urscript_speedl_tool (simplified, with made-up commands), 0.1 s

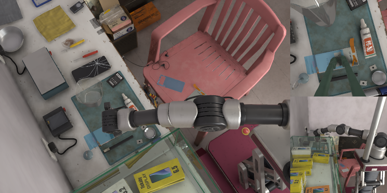R -161 1506 414, -8 98 17, 87 -1 48, 15. Camera 2442, -2 94 35, 100 2 0

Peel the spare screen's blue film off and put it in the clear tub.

speedl(in_tool([-0.001, 0.000, 0.000, -0.01, 0.05, 0.00]), a=5)
rq_move(212)
